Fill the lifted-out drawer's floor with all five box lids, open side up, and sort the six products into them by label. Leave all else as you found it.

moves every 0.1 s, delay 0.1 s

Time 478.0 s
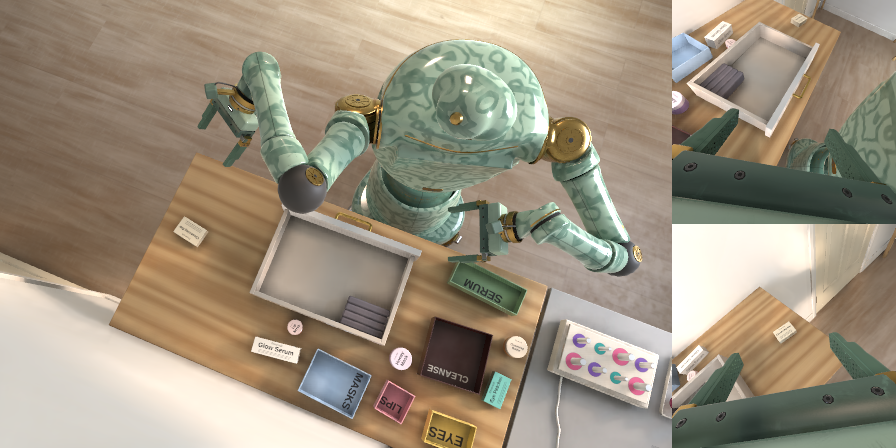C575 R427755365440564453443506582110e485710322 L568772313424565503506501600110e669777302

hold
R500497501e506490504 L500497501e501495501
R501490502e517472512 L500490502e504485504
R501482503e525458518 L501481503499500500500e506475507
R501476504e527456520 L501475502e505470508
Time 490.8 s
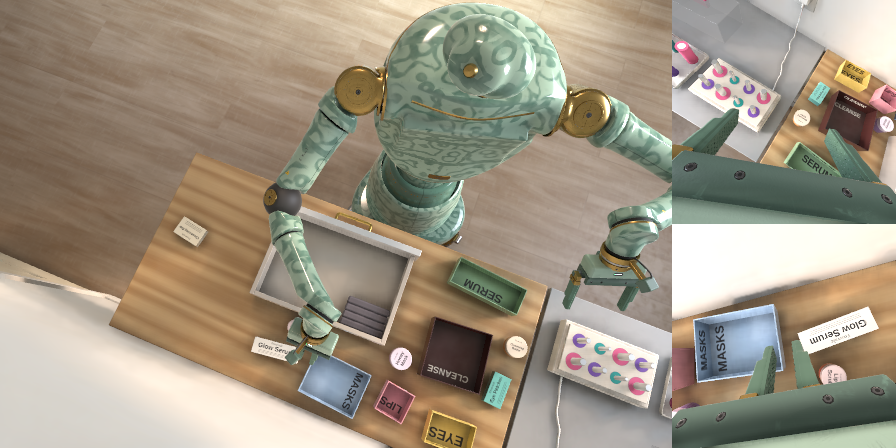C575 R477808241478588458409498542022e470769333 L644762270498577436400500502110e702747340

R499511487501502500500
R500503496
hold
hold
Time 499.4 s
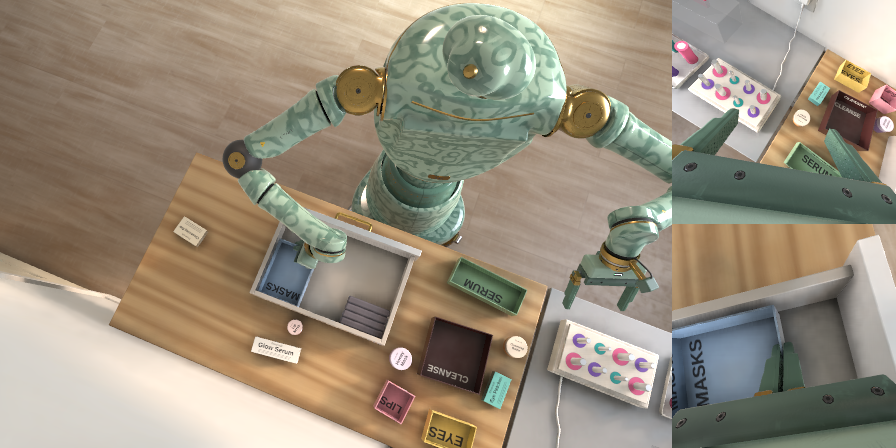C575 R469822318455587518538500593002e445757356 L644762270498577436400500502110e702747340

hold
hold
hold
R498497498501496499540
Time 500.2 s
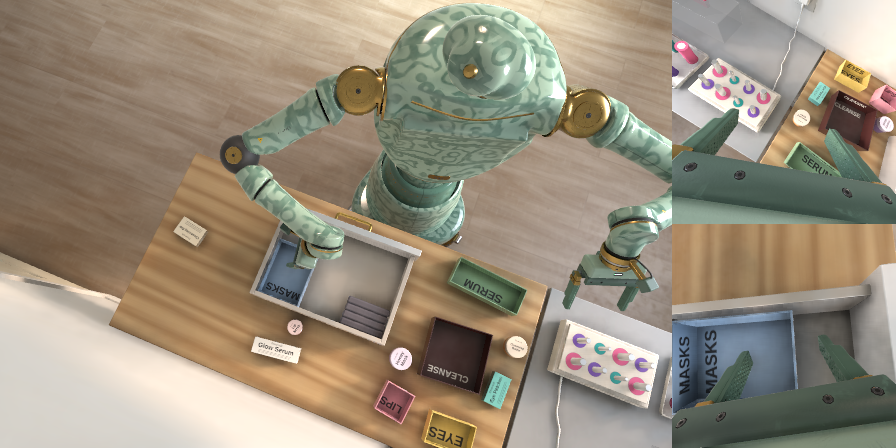C575 R467819315454588511521499598095e444755358 L644762270498577436400500502110e702747340

R493489491501482498500
R493489492500482499500
R494489492500482499500
R494489492500482499500
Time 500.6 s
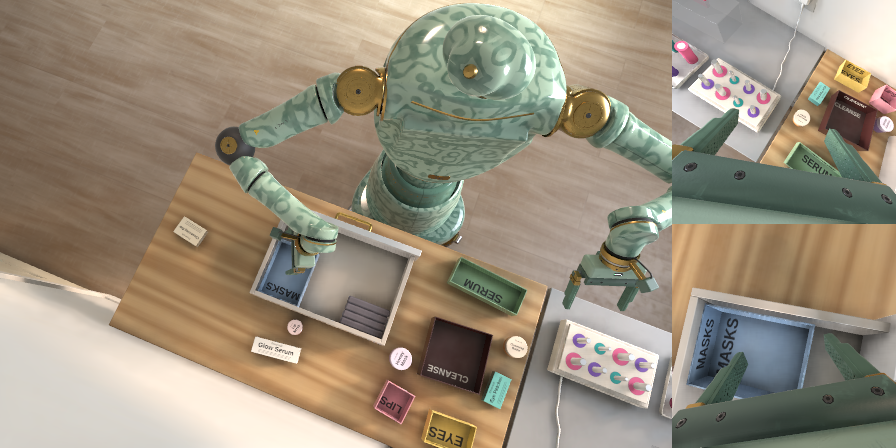C575 R464814312455589500494497600098e442753363 L644762270498577436400500502110e702747340

R494489492500482498500
R494490493501482498500
R494490493501482499500
R495490493500482499500
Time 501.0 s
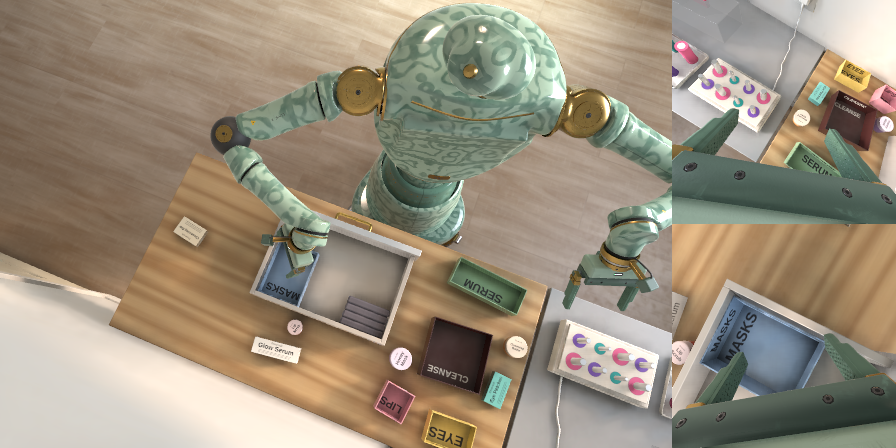C575 R461809308459590490468496595098e439750368 L644762270498577436400500502110e702747340

R495490493500482498500
R495490493501482498500
R495490493501482499500
R495490493500482499500
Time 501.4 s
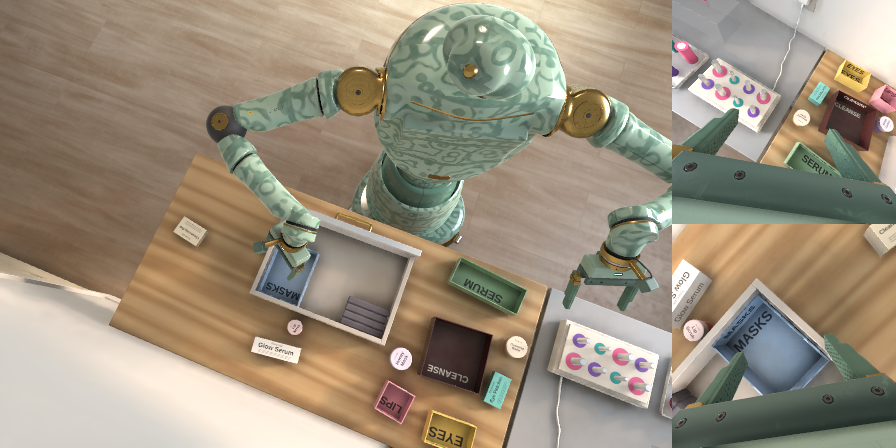C575 R459805305465592481443496582098e437747373 L644762270498577436400500502110e702747340

R495490493500482498500
R494490493500482498500
R495490493500482498500
R495489492500482498500
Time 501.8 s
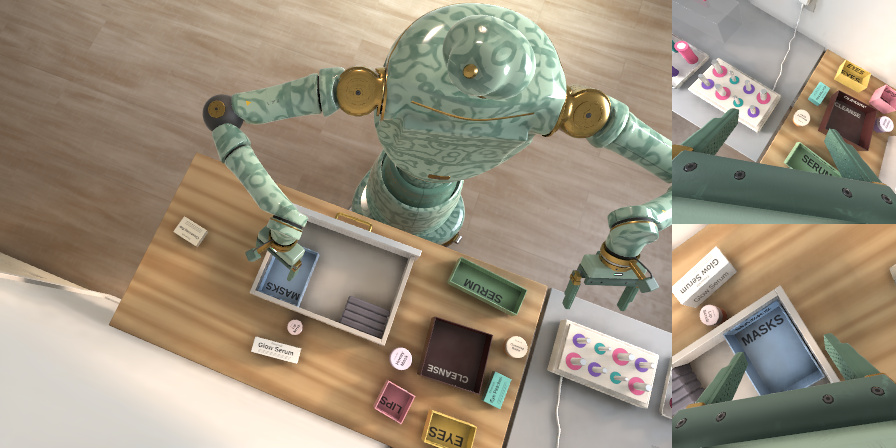C575 R457802302473593474426497567098e436743378 L644762270498577436400500502110e702747340

R495488492500482498500
R495488492500482499500
R494487492500482499500
R496489493500486498500
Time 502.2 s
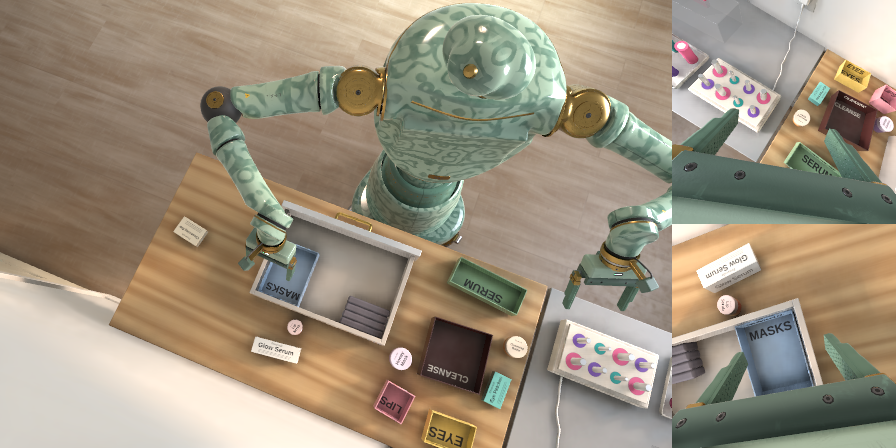C575 R454796298485594469409499541098e435740381 L644762270498577436400500502110e702747340

R498494497500493499500
hold
hold
R500500500
hold
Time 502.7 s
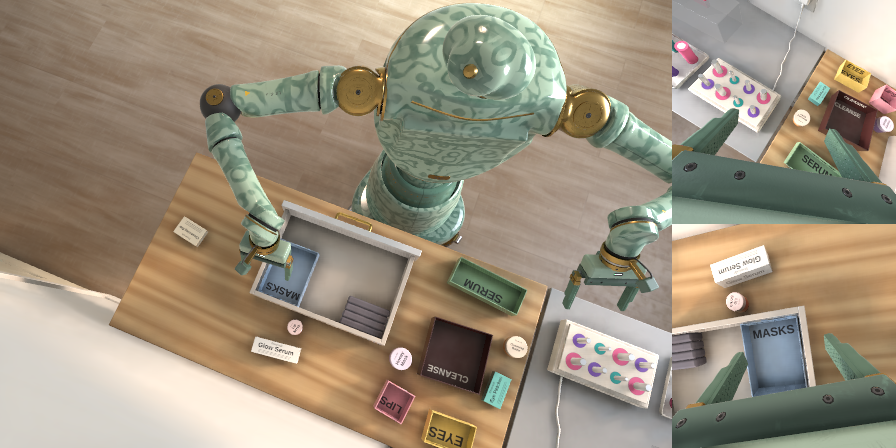C575 R454794297490594468405501532098e435739382 L644762270498577436400500502110e702747340

B501496496
B504485486
B507471472
B509458459
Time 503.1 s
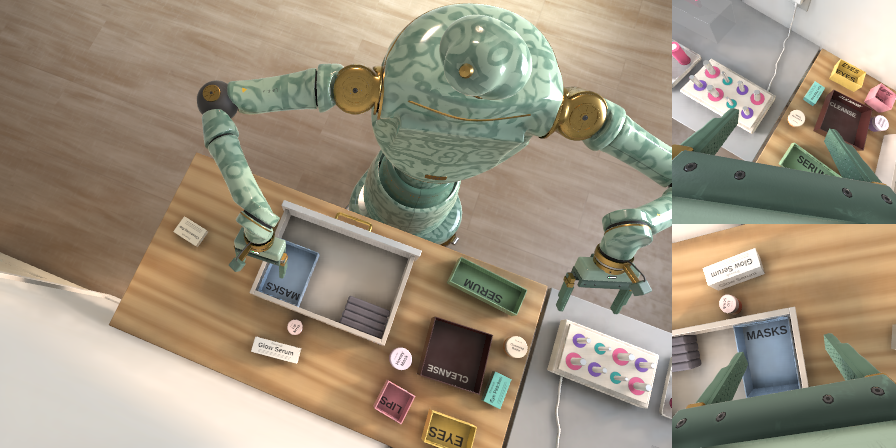C575 R447794300488594468406500535098e432739384 L637763268496576436400499505110e698747338

B511449451
B512446449
B511450452
B509458460
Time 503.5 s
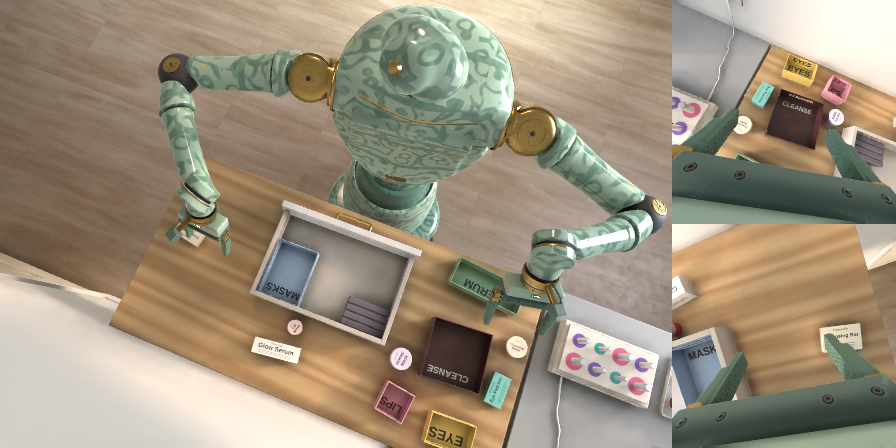C575 R410795318484594470413501548098e410739402 L593762259487577437402500520110e667747319

B507469471
B504484485
hold
hold
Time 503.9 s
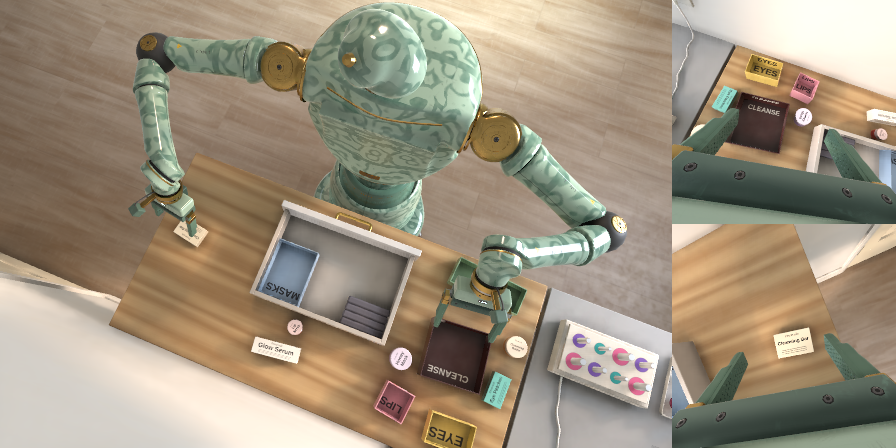C575 R393795329482594471416501555098e397739416 L571762257483577438404500527110e645747310

hold
hold
hold
hold
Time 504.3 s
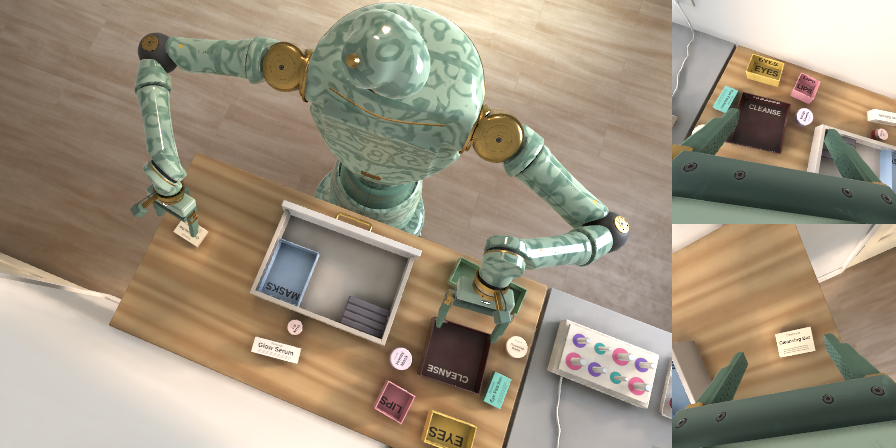C575 R394794329482594471416501555098e397739415 L572762257483577438404500527110e646747310

hold
hold
hold
R499512501 L500507490500500500465
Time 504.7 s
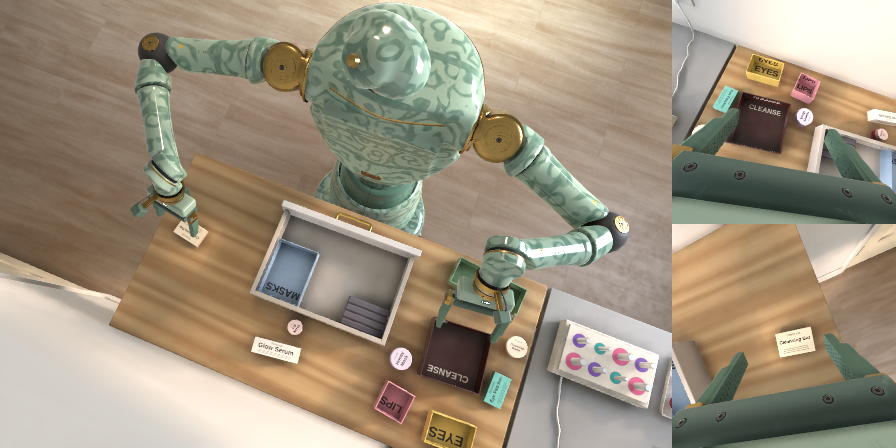C575 R394794329482594471416501555098e397739415 L572762257483577438404500527110e646747310

R499525502 L500516479
R498538503501500501500 L500524470499501500500
R497545504 L500528464
R498541504501500501500 L501530461
